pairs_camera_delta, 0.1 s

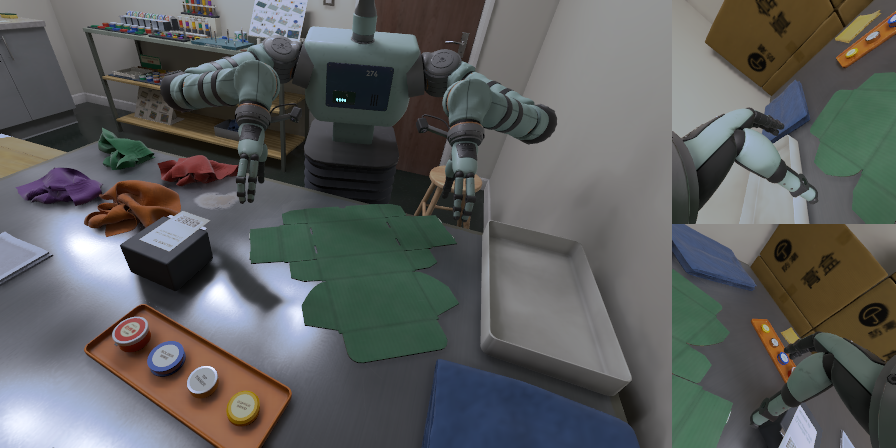R -155 -70 630, -7 89 45, -4 45 -89, 81, tips 13 -10 103, 18 89 104, 3 90 105. L 222 -38 630, -7 89 45, 4 -45 89, 81, tips 13 10 103, 18 -89 104, 3 -90 105. Base. Camera 509, 7 -80 -59

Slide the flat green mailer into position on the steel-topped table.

R: position x=+20 y=+16 z=+37 rotation rx=+2.8 ry=-1.9 rz=-1.2 thumb thumb_x=+0 thumb_y=+0 thumb_z=+0 index index_x=+0 index_y=+0 index_z=+0 middle middle_x=+0 middle_y=+0 middle_z=+0 | L: position x=-7 y=+8 z=+44 rotation rx=+2.8 ry=-1.8 rz=-1.1 | base forward=+0 left=+0 turn_left=+0.0
